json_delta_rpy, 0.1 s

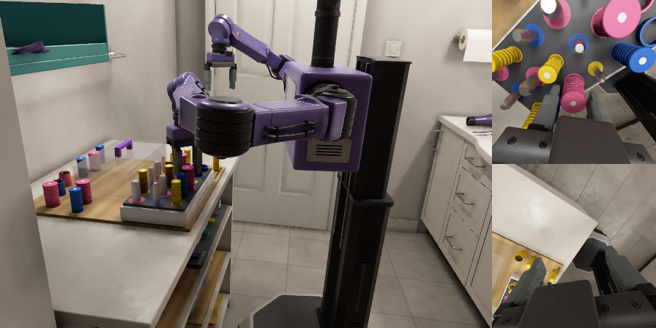R 353 -372 1062, 0 0 -100, -83 -55 0, 94. L 403 120 911, 0 0 -100, -83 -56 0, 44. Camera 254 1028 1266, -1 -94 -34, -100 -1 4

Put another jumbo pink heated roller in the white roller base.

{"left": {"grip": 0.53}}
